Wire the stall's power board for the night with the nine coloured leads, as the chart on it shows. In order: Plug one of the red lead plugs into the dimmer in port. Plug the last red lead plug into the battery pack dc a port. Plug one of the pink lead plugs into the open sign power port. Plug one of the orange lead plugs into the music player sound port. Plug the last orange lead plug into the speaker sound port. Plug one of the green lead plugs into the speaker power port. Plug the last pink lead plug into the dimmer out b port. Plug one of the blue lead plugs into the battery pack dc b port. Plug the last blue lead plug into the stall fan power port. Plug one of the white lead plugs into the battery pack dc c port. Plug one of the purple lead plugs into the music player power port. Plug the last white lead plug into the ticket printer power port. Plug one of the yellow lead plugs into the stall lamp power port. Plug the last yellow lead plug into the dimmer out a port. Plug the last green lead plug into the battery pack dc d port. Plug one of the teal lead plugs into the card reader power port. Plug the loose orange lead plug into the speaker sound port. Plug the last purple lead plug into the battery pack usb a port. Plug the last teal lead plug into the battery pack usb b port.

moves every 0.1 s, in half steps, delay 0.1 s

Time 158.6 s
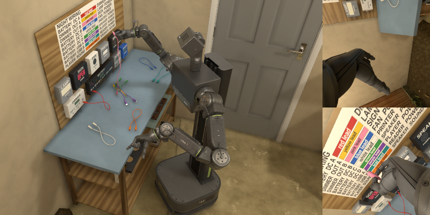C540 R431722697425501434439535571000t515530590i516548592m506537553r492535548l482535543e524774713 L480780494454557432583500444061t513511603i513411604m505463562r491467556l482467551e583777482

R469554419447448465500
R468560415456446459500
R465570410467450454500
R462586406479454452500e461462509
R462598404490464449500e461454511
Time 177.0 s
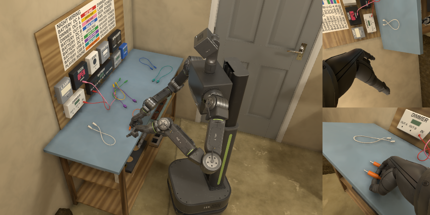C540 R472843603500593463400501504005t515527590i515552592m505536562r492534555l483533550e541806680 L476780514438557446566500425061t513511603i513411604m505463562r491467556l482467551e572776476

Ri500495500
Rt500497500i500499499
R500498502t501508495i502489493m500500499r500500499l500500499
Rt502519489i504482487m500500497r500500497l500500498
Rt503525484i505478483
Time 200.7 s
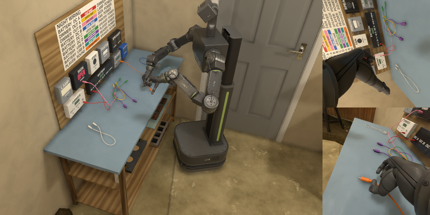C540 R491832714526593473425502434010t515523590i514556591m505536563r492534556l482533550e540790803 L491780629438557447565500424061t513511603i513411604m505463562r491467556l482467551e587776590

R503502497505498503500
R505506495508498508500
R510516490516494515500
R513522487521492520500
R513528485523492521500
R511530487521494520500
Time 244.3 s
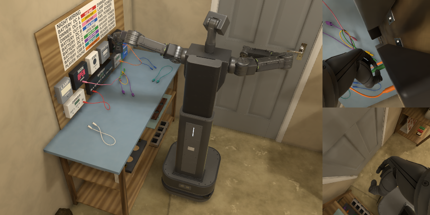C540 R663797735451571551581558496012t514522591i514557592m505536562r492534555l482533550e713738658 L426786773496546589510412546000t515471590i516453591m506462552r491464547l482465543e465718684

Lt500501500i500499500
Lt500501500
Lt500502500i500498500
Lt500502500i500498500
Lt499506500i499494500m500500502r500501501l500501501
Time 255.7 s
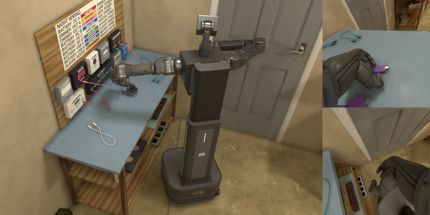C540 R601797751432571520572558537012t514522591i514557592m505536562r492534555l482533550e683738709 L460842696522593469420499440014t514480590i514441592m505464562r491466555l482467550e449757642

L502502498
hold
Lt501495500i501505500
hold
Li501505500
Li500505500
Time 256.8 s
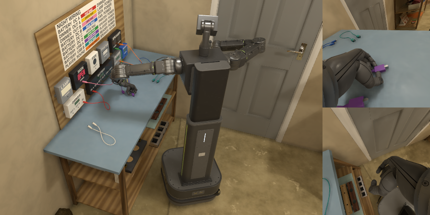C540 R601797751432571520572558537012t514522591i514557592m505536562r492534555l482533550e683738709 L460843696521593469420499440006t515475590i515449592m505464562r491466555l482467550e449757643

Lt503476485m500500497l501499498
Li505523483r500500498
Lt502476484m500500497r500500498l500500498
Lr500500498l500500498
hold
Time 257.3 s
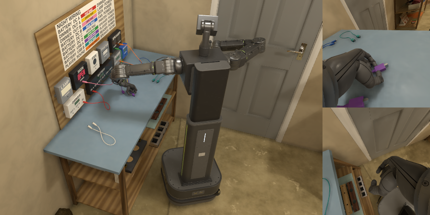C540 R601797751432571520572558537012t514522591i514557592m505536562r492534555l482533550e683738709 L460843696521593469420499440005t516474591i515449592m505464557r492466552l482466546e449757643

L502498500i505523482m500500498r500500498l500500498
L502494500
L502488500
L502478500500498500500m500499498r500499498l500499499
L505470503500496500500
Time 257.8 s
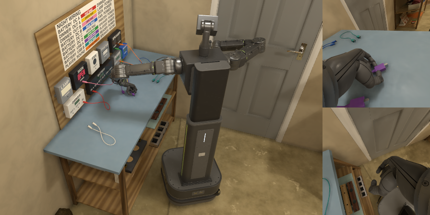C540 R601797751432571520572558537012t514522591i514557592m505536562r492534555l482533550e683738709 L460842696521593469420498440005t516474591i515449592m505464554r492466549l482466544e449757643

L511460512500490500500
L517456523500484500500
L527456539500474500500
L534458552500466500500
L541460562500458500500
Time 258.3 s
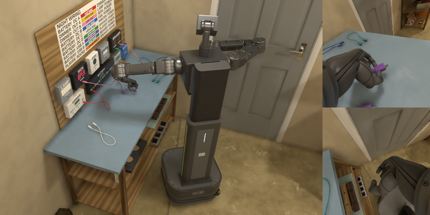C540 R601797751432571520572558537012t514522591i514557592m505536562r492534555l482533550e683738709 L463834701524593472427498431005t516474591i515449592m505463553r492465548l482465543e448753640

L544462568500454500500
L545462570502452500500
L547462571502452500500
L547462571502452500500
L549464571502452500500
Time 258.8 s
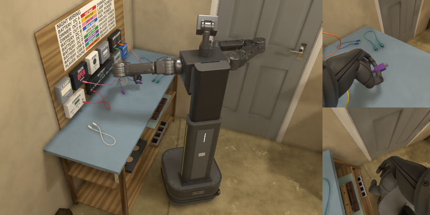C540 R601797751432571520572558537012t514522591i514557592m505536562r492534555l482533550e683738709 L473826716532593481454497411005t516474591i515449592m505463553r492465548l482465543e448751639

L547464571502452500500
L547464569502454500500
L546464567502458500500e502490536
L546466565502462500500e504488542
L544466566502464500500
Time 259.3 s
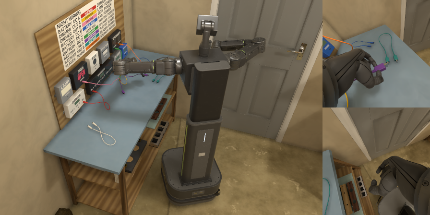C540 R601797751432571520572558537012t514522591i514557592m505536562r492534555l482533550e683738709 L483819731536593492485498401005t516474591i515449592m505463553r492465548l482465543e448749644

L541468564502466500500
L541468562502468500500
L541468562500470500500
L541468562500470500500
L539466563500468500500
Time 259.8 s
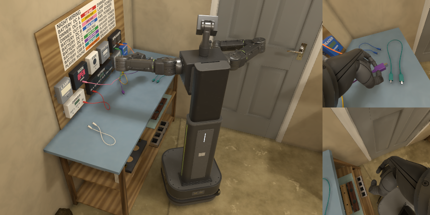C540 R601797751432571520572558537012t514522591i514557592m505536562r492534555l482533550e683738709 L492813745537593501508497400005t516474591i515449592m505463553r492465548l482465543e450748654

L539468563502468500500
L539468561502470500500
L535472556502472500500
L531476546502476500500
L524482533500482502500
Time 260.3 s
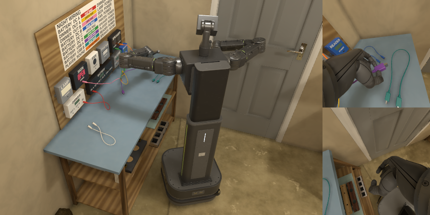C540 R601797751432571520572558537012t514522591i514557592m505536562r492534555l482533550e683738709 L500807759536593509530498404005t516474591i515449592m505463553r492465548l482465543e454749666

L517486523500488502500
hold
hold
hold
hold
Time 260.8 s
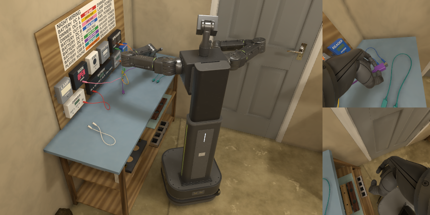C540 R601797751432571520572558537012t514522591i514557592m505536562r492534555l482533550e683738709 L502805763535593512536498407005t516474591i515449592m505463553r492465548l482465543e457750671

hold
hold
L500500498
hold
hold
L500498498
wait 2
L502498500
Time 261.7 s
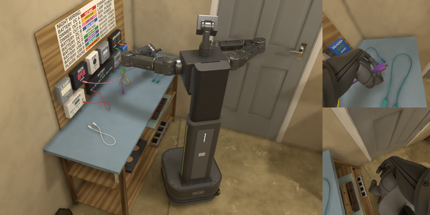C540 R601797751432571520572558537012t514522591i514557592m505536562r492534555l482533550e683738709 L502805763535593512536498407005t516474591i515449592m505463553r492465548l482465543e457750671

L505496503
L509494510
L512490518500498500500
L516488525e514492527
L519486530
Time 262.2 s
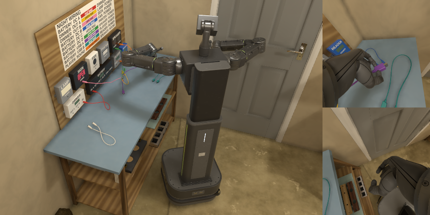C540 R601797751432571520572558537012t514522591i514557592m505536562r492534555l482533550e683738709 L504804765535593512536498407005t516474591i515449592m505463553r492465548l482465543e458750673

L522484534502498500500
L525484535502496500500
L525484535
L525484535500496500500
L523484536
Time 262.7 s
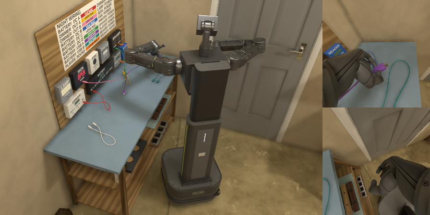C540 R601797751432571520572558537012t514522591i514557592m505536562r492534555l482533550e683738708 L508801773535593513538498408005t516474591i515449592m505463553r492465548l482465543e462749680

L525484537
L525484537502498500500
L523484536502496500500
L523484536
L523484536
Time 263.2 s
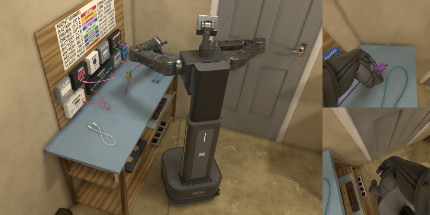C540 R602797751432571520572558537012t514522591i514557592m505536562r492534555l482533550e683738708 L513798781535593513540498408005t516474591i515449592m505463553r492465548l482465543e468748687

L525484535500498500500
L525484535502496502500
L525484535
L523484536e538490532
L523484536500498500500
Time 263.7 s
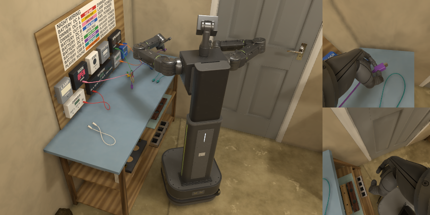C540 R602797751432571520572558537012t514522591i514557592m505536562r492534555l482533550e683738708 L518795789535593514542498409005t516474591i515449592m505463553r492465548l482465543e475747694

L522484534500496500500
L521486530
L518488525
L512490518
L509492512t500477484i505523481r500499499
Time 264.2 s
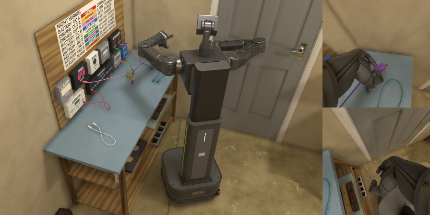C540 R602797751432571520572558537012t514522591i514557592m505536562r492534555l482533550e683738709 L523793796534593515544498410005t516474591i515449592m505463553r492465548l482465543e483746700

hold
hold
hold
hold
hold
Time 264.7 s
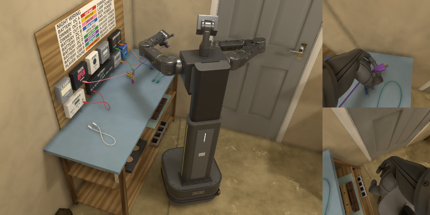C540 R602797751432571520572558537012t514522591i514557592m505536562r492534555l482533550e683738708 L524792797534593515544498410005t515474591i516449592m505463553r492464547l482465543e485746701

hold
hold
hold
hold
hold
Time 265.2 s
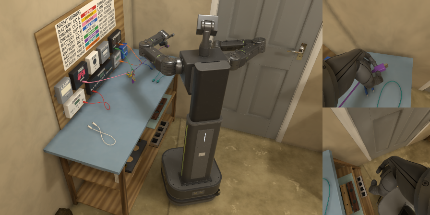C540 R602797751432571520572558537012t514522591i514557592m505536562r492534555l482533550e683738708 L524792797534593515544498410005t515474591i516449592m505463553r492464547l482465543e485746701

hold
L502498500
L507498503
L510498506
L512498506
L512498508
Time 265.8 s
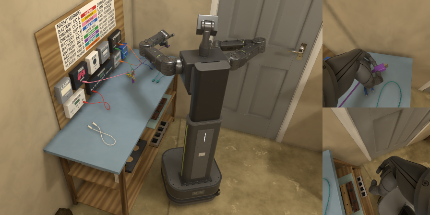C540 R602797751432571520572558537012t514522591i514557592m505536562r492534555l482533550e683738708 L524792798534593515544498410005t515474591i516449592m505463553r492464547l482465543e486746702

L512498506
L512498506
L512498506
L512498508
L512498508
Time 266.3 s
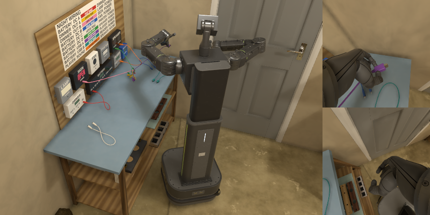C540 R602797751432571520572558537012t514522591i514557592m505536562r492534555l482533550e683738709 L527792800534593515544498410005t515474591i516449592m505463553r492464547l482465543e489746703

L512498508
L512498506
L512500506
L510500506
L512498506
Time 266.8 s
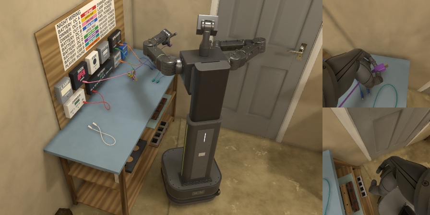C540 R602797751432571520572558537012t514522591i514557592m505536562r492534555l482533550e683738708 L529792802534593515544498410005t515474591i516449592m505463553r492464547l482465543e492746705

L512498506
L512498506
L512498508
L512498508
L512498506
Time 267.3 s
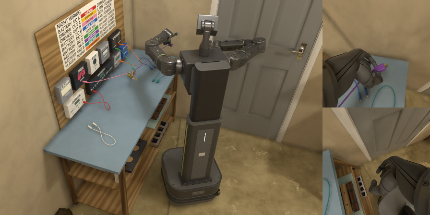C540 R602797751432571520572558537012t514522591i514557592m505536562r492534555l482533550e683738708 L532792804534593515544498410005t515474591i516449592m505463553r492464547l482465543e495746706

L512498506
L512498506
L510498506
L512498506
L512498506
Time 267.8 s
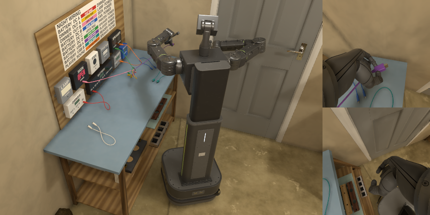C540 R602797751432571520572558537012t514522591i514557592m505536562r492534555l482533550e683738708 L534792805534593515544498410005t515474591i516449592m505463553r492464547l482465543e499746707

L512498506
L512498508
L512498508
L512498506
L512498506
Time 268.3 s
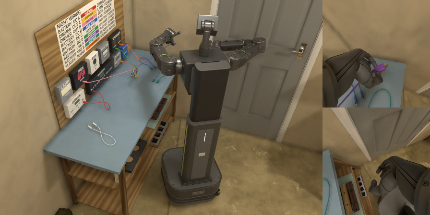C540 R602797751432571520572558537012t514522591i514557592m505536562r492534555l482533550e683738708 L537792807534593515544498410005t515474591i516449592m505463553r492464547l482465543e503747709

L510498506
L510498506
L512498506t503477484i505523481
L512498506
L512498506
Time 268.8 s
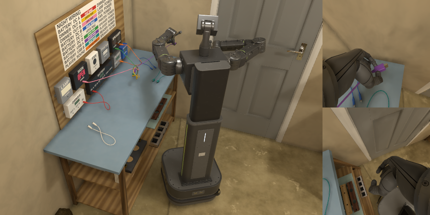C540 R602797751432571520572558537012t514522591i514557592m505536562r492534555l482533550e683738709 L539792809534593515544498410005t515474591i515449592m505463553r492464547l482465543e508747710

L512500506
L509500504
hold
hold
hold
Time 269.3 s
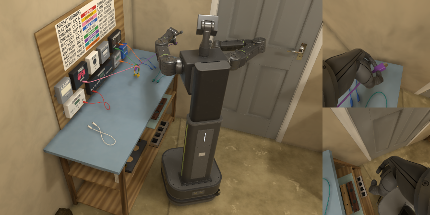C540 R602797751432571520572558537012t514522591i514557592m505536562r492534555l482533550e683738709 L541792811534593515544498410005t516474591i515449592m505463553r492464547l482465543e513747711

hold
hold
hold
hold
hold
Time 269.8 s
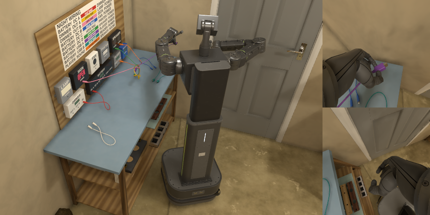C540 R602797751432571520572558537012t514522591i514557592m505536562r492534555l482533550e683738708 L542792811534593515544498410005t516474591i515449592m505463553r492464547l482465543e513747711

hold
hold
hold
hold
hold
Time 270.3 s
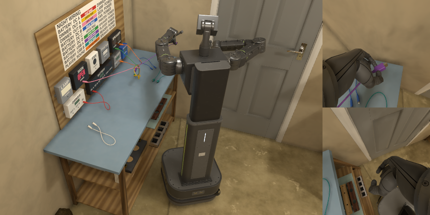C540 R602797751432571520572558537012t514522591i514557592m505536562r492534555l482533550e683738708 L542792811534593515544498410005t516474591i515449592m505463553r492464547l482465543e513747711

hold
hold
hold
hold
hold
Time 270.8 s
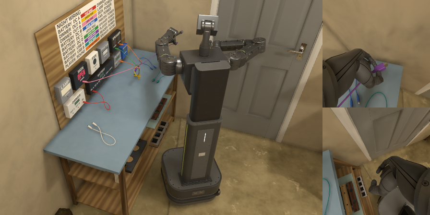C540 R602797751432571520572558537012t514522591i514557592m505536562r492534555l482533550e683738708 L541792811534593515544498410005t516474591i515449592m505463553r492464547l482465543e513747711

L501498496
L505498495
L509498496
L513498495
L516498496
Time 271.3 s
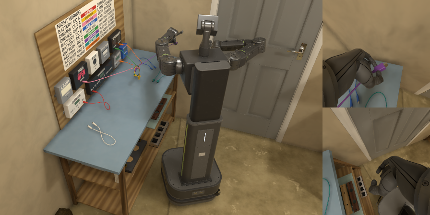C540 R602797751432571520572558537012t514522591i514557592m505536562r492534555l482533550e683738708 L542792811534593515544498410005t516474591i515449592m505463553r492464547l482465543e513747711

L513498495
L513498495
L513498495
L516498496
L516498496
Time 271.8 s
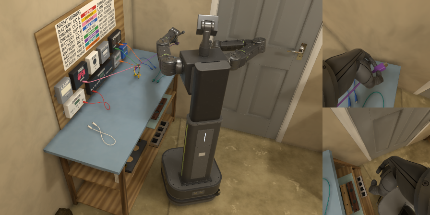C540 R602797751432571520572558537012t514522591i514557592m505536562r492534555l482533550e683738708 L545792811534593515544498410005t516474591i515449592m505463553r492464547l482465543e515747711

L516498496
L513498495
L513498495
L515498494
L516498496
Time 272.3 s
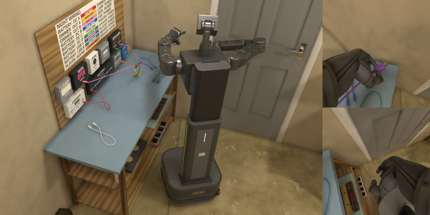C540 R602797751432571520572558537012t514522591i514557592m505536562r492534555l482533550e683738709 L548792811534593515544498410005t516474591i515449592m505463553r492464547l482465543e518747711

L516498496
L516498496
L516498496
L516498496
L516498496
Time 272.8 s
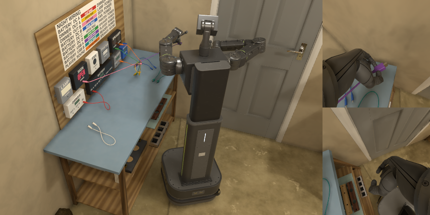C540 R602797751432571520572558537012t514522591i514557592m505536562r492534555l482533550e683738709 L551792811534593515544498410005t516474591i515449592m505463553r492464547l482465543e520747711

L513498495
L513498495
L513498493
L513498495
L513498495
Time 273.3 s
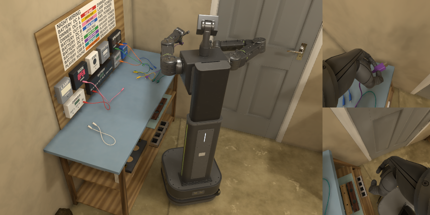C540 R602797751432571520572558537012t514522591i514557592m505536562r492534555l482533550e683738709 L555792811534593515544498410005t516474591i515449592m505463553r492464547l482465543e523747712

L513498495
L513498495
L513498493
L509498494
L505498495
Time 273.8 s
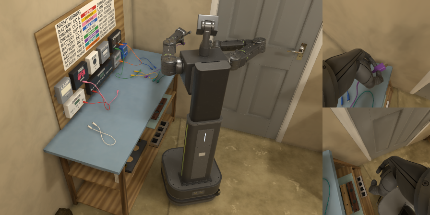C540 R602797751432571520572558537012t514522591i514557592m505536562r492534555l482533550e683738709 L558792811534593515544498410005t516474591i515449592m505463553r492464547l482465543e527747711

hold
hold
hold
hold
hold
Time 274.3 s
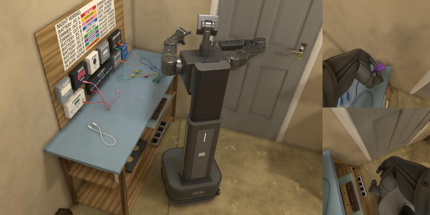C540 R602797751432571520572558537012t514522591i514557592m505536562r492534555l482533550e683738709 L559792811534593515544498410005t516474591i515449592m505463553r492464547l482465543e528747711

hold
L496496491
hold
hold
hold
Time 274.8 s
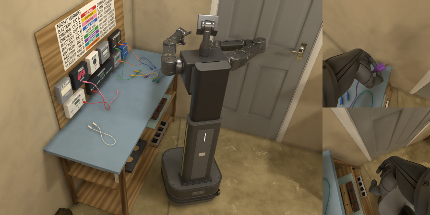C540 R602797751432571520572558537012t514522591i514557592m505536562r492534555l482533550e683738709 L559792811534593515544498410005t516474591i515449592m505463553r492464547l482465543e526747711

hold
hold
hold
hold
L497492495
L496484493502498498500
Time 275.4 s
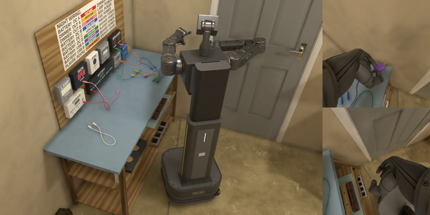C540 R602797751432571520572558537012t514522591i514557592m505536562r492534555l482533550e683738709 L559792811534593515544498410005t516474591i515449592m505463553r492464547l482465543e526747711

L489472488501496494500e467486499
L480464482502496489500e443482501
L466456475502492481500e414476493
L451448466502490473500e392484484
L434442454504486464500e369488473
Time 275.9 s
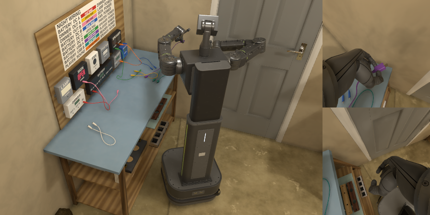C540 R602797751432571520572559537012t514522591i514557592m505536562r492534555l482533550e683738709 L556785808540590518547496412005t516474591i515449592m505463553r492464547l482465543e517744711

L420438445507484457500e354494455
L407434435510482453500
L397430427511482450500
L390426423512480452500
L385422420514480454500
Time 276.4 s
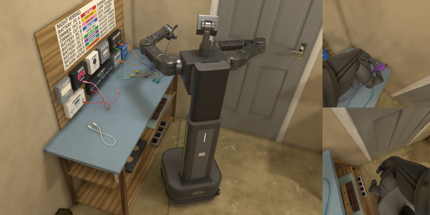C540 R602797751432571520572559537012t514522591i514557592m505536562r492534555l482533550e683738708 L538772797563572529555485418005t516474591i515449592m505463553r492464547l482465543e486742702

L385418420517482457500e386504395
L385416420518482461500e399496392
L388412421519484465500
L390410425520484469500
L393404428520484473500
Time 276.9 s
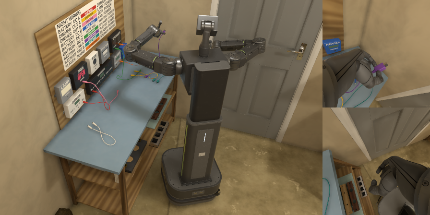C540 R601797751432571520572558537012t514522591i514557592m505536562r492534555l482533550e683738708 L514754782575547546561478424005t516474591i515449592m505463553r492464547l482465543e462743680

L396400429521484477500t500476483
L401394434522486481500
L406390437523486484500
L411392442520488489500e477478427
L412398446517488494500e484476438
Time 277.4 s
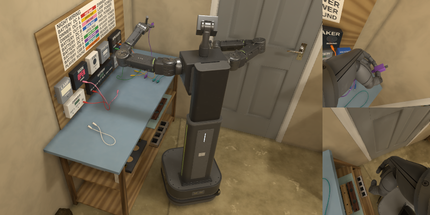C540 R601797751432571520572558537012t514522591i514557592m505536562r492534555l482533550e683738708 L493732769575527561566480428005t514474591i515449592m505463553r492464547l482465543e451741660

L422416454512492499500e489480453
L432436462509494502500e493484461
L448458471e494494475
L462476478500498502500e498494484
L478490486t503477484
